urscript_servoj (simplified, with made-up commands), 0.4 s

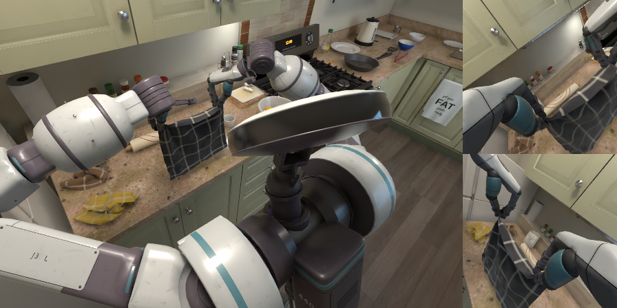R joints 89 57 -38 127 77 -82 26, 613 -176 1264, 15 9 -99, 81 56 17, 0, tips 19 47 154, 30 62 155, 4 59 154. L joints 126 49 -80 132 65 -85 73, 603 70 1267, 18 -3 -98, -97 18 -18, 0, tips 20 -47 153, 30 -65 155, 3 -60 154. Torso joints 489. Base. Camera -66 287 1796, 55 -45 -71, -60 -80 4
right: servoj([1.5542, 0.9934, -0.6560, 2.2090, 1.3399, -1.4383, 0.4577])
right: rq_move(255)
right: set_thumb([0.019, 0.047, 0.154])
right: set_index([0.030, 0.062, 0.155])
right: set_middle([0.004, 0.059, 0.154])
left: servoj([2.1960, 0.8515, -1.3957, 2.2979, 1.1369, -1.4875, 1.2759])
left: rq_move(255)
left: set_thumb([0.020, -0.047, 0.153])
left: set_index([0.030, -0.065, 0.155])
left: set_middle([0.003, -0.060, 0.154])
set_torso([0.489])
set_base([0.000, 0.000, 0.0000])

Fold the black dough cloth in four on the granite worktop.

right: servoj([1.5494, 0.9973, -0.6551, 2.2146, 1.3391, -1.4353, 0.4593])
right: set_thumb([0.026, 0.085, 0.137])
right: set_index([0.028, 0.037, 0.143])
right: set_middle([0.007, 0.049, 0.148])
left: servoj([2.1960, 0.8518, -1.3953, 2.3021, 1.1365, -1.4896, 1.2799])
left: set_thumb([0.026, -0.083, 0.138])
left: set_index([0.028, -0.040, 0.143])
left: set_middle([0.007, -0.050, 0.148])
set_base([0.000, 0.000, 0.0002])
